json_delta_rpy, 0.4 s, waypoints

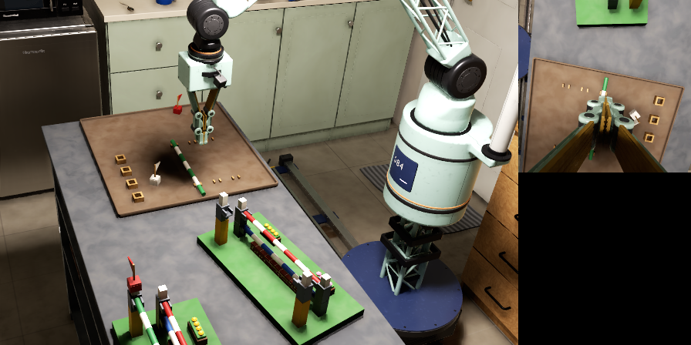R 840 -37 188, 1 -1 -100, 100 5 1, 0. Base. Camera 1380 1344 1122, -38 -72 -58, -91 41 9

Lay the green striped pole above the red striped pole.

{"arm": {"position": {"x": 0.6, "y": -108.1, "z": -105.3}, "rotation": {"roll": 0.2, "pitch": 0.2, "yaw": -3.0}, "grip": 0.13}}
